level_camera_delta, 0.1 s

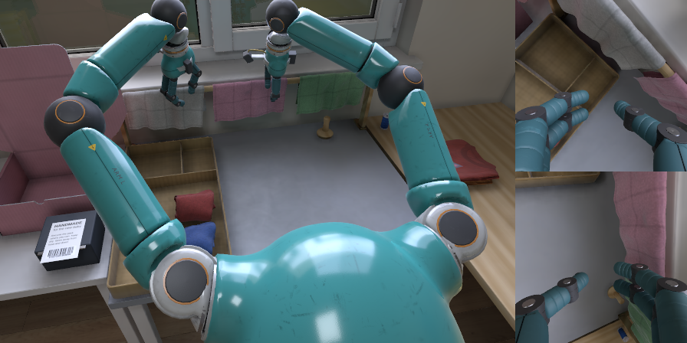R 40 468 881, -5 94 34, -6 -34 94, 29, tips 0 -23 145, 12 23 147, -12 22 147. L -193 455 836, -4 95 32, 64 -22 73, 29, tips 0 24 146, 12 -22 147, -12 -22 146. Base. Camera 721, 0 65 76, 100 0 0

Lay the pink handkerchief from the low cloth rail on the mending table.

R507492517503498500499t500500500i500499500m500500500 L513495517505482496500t500500500i500500500m500499500 B500500500
